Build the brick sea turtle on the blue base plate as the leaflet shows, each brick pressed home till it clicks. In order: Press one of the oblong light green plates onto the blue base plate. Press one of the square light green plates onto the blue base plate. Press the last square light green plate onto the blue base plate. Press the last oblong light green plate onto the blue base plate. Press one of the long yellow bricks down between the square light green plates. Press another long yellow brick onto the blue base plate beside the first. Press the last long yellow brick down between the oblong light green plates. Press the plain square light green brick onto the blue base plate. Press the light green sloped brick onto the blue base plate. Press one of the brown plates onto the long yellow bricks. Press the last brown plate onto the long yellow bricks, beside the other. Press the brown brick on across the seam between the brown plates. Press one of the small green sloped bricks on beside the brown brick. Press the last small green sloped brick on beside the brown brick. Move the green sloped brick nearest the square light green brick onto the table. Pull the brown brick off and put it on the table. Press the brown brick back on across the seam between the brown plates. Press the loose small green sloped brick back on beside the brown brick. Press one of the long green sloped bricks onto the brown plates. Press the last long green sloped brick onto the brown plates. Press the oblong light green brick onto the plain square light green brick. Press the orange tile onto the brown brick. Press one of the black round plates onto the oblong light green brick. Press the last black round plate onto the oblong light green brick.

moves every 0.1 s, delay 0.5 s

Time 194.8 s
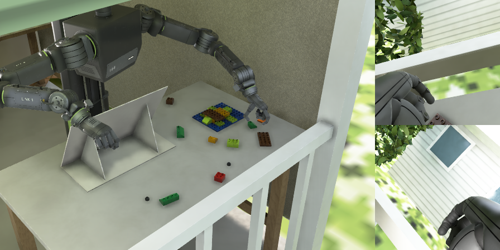C533 R444700521529594482581466452015t514520591i514559591m505537562r492534555l483533550e342670565 L573746628484593466409499541035t513493593i513428594m505464562r492466555l482467550e523693719

L503509503
hold
hold
hold
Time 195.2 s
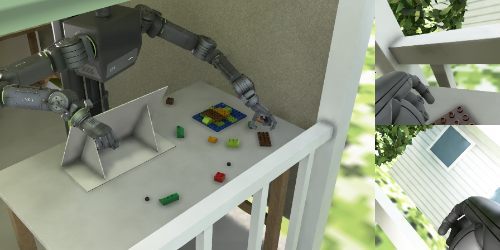C533 R444700521529594482581466452015t514520591i514559591m505537562r492534555l483533550e342670565 L582758631498593463400499504035t513493593i513428594m505464562r492466555l482467550e520701712

L500502507500501500500
L500505512
L500515512
L500523507
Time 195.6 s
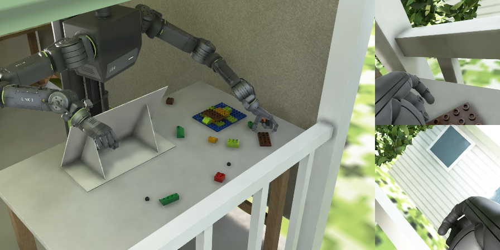C533 R444700521529594482581466452015t514520591i514559591m505537562r492534555l483533550e342670565 L583760632500593463400500500035t513493593i513428594m505464562r492466555l482467550e520702711

L500524503
L499517501
L499509501
Lt500497498i500502497
Lt500494498i500505498
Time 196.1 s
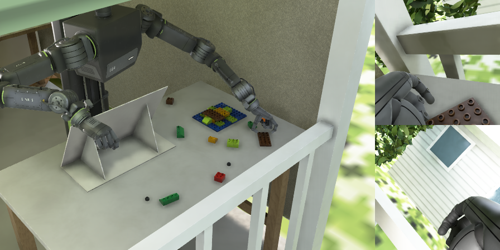C533 R444700521529594482581466452015t514520591i514559591m505537562r492534555l483533550e342670565 L583764635500593463400500501035t513493593i513428594m505464562r492466555l482467550e519704712

L500504501i500506498
Li500505499
Li500499500
Lt500496499i500502500m500500499r500499500
